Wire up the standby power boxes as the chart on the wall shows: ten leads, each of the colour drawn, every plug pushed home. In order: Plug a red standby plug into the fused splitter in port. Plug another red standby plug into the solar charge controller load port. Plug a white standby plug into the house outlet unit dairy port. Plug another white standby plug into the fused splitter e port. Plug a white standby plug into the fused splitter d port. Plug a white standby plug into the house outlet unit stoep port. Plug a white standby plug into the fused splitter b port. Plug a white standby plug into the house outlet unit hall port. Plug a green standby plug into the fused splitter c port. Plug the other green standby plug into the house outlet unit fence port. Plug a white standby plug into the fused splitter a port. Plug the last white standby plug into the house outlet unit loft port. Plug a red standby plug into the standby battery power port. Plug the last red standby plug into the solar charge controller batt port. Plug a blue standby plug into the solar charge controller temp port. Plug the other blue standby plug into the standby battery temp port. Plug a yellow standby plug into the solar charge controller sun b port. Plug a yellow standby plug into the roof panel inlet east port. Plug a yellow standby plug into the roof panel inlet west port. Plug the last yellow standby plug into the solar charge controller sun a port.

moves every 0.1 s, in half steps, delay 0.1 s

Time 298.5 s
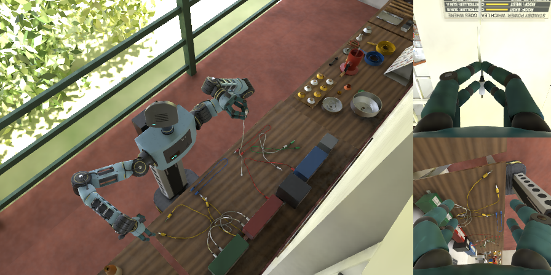C558 R405860349521596516442499581088t519448631i519552631m481552631r481448631e335812390 L529768453571513430570499571000t519505632i519492632m481490630r481511631e537809527

L494634437538500539500e508494466
L491630422535500534500e515496444
L490626413531500532500
L489626411531500532500
L482626416531500532500
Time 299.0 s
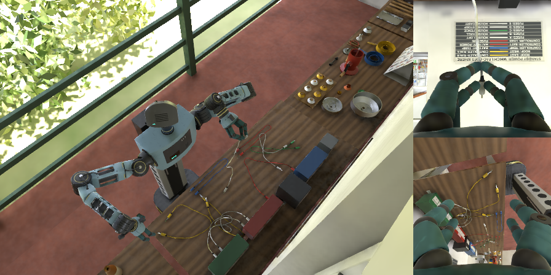C558 R405860349521596516442499581088t519448631i519552631m481552631r481448631e335812390 L527799439561553441570498571000t519505632i519492632m481490630r481511631e539808519

L473630424531500532500e510502428
L465634434532500534500e506502433
L459636443533502535500
L457636447533502535500
L454638446535502537500
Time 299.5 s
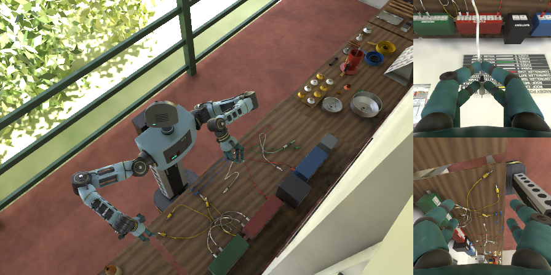C558 R404860349521596516442499581088t519448631i519552631m481552631r481448631e335812390 L522827423546577456570498571000t519505632i519492632m481490630r481511631e542809504

L457638447536500539500
L462640451537500540500
L468644459537500540500e499562433
L482650473534500540500e499568452
L498652487532500536500e502568474
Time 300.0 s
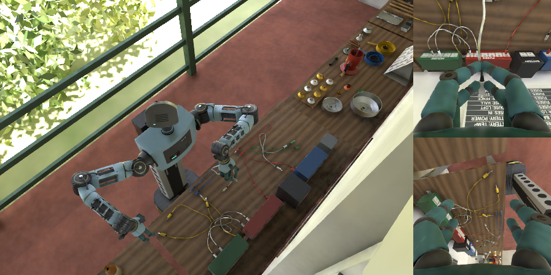C558 R404860348521596516442499581088t519448631i519552631m481552631r481448631e335812390 L513856413523595479571498571000t519505632i519492632m481490630r481511631e542819487

L512656499530502533500
L521656505525502529500
L524654508518500524500
L533654509514500517500
L549646508
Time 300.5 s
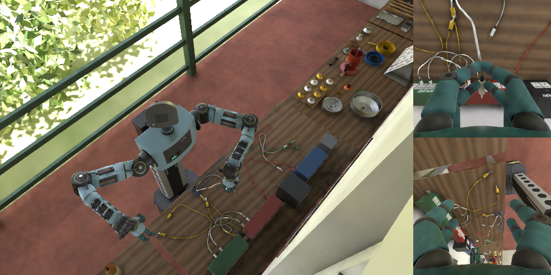C558 R405860349521596516442499581088t519448631i519552631m481552631r481448631e335812390 L514885411502600499571499570000t519505632i519492632m481490630r481511631e542834483

L570636504
L594622500
L609610494
L614598483
L608586474
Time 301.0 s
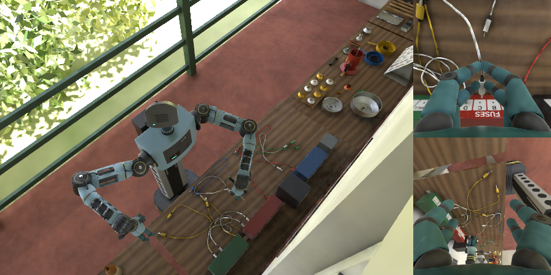C558 R404860349521596516442499581088t519448631i519552631m481552631r481448631e335812390 L528915411495600505571500570000t519505632i519492632m481490630r481511631e541846484

L590572466
L572556464
L550540471
L533524478
L518512488
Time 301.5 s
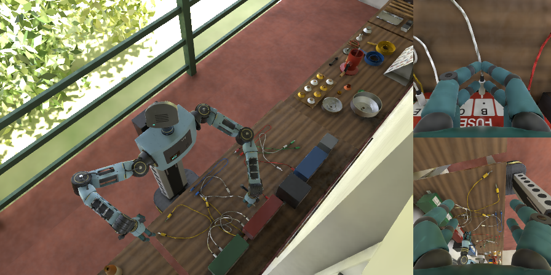C558 R405860348521596516442499581088t519448631i519552631m481552631r481448631e335812390 L545930405495600505571500570000t519505632i519492632m481490630r481511631e536852475

L511504495
hold
hold
hold
hold
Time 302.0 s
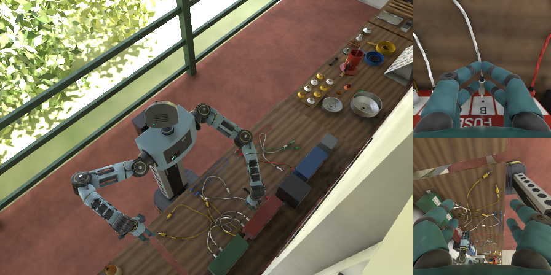C558 R404860348521596516442499581088t519448631i519552631m481552631r481448631e335812390 L548932403496600504571500570000t519505632i519492632m481490630r481511631e534853473

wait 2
L501498502
hold
L500498500
hold
L501498502
hold
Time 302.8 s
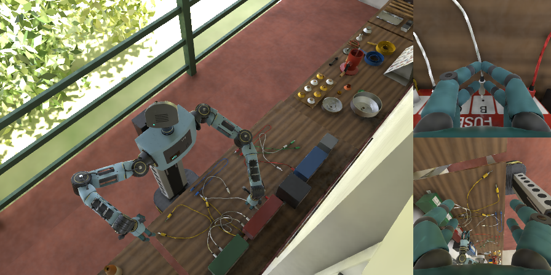C558 R404860348521596516442499581088t519448631i519552631m481552631r481448631e335812390 L548932403496600504571500570000t519505632i519492632m481490630r481511631e534853472

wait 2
L502500503
L503500505
L505498504
L506498501
L506498498
